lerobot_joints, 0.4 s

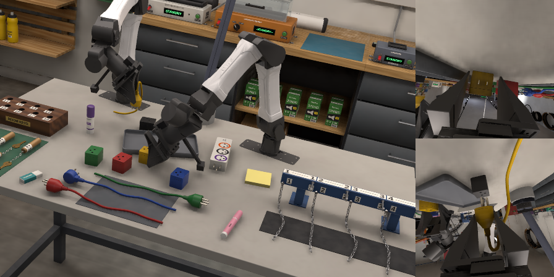R joints 15 -11 125 73 39 -98, 225 -147 106, -27 73 -62, -94 -35 0, 35. L joints 27 16 121 10 54 -42, 387 51 13, 14 -72 -67, 98 18 1, 58. Camera 1614 781 819, -81 -37 -45, -47 87 13
{"right_j1.pos": 14.9, "right_j2.pos": -11.1, "right_j3.pos": 124.9, "right_j4.pos": 72.8, "right_j5.pos": 38.9, "right_j6.pos": -98.4, "right_grip.pos": 46, "left_j1.pos": 26.6, "left_j2.pos": 15.8, "left_j3.pos": 120.8, "left_j4.pos": 9.7, "left_j5.pos": 54.2, "left_j6.pos": -41.7, "left_grip.pos": 78}

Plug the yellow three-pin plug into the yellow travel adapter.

{"right_j1.pos": 14.9, "right_j2.pos": -11.1, "right_j3.pos": 124.9, "right_j4.pos": 72.8, "right_j5.pos": 38.9, "right_j6.pos": -98.4, "right_grip.pos": 33, "left_j1.pos": 26.9, "left_j2.pos": 15.9, "left_j3.pos": 120.9, "left_j4.pos": 9.1, "left_j5.pos": 54.4, "left_j6.pos": -41.2, "left_grip.pos": 40}
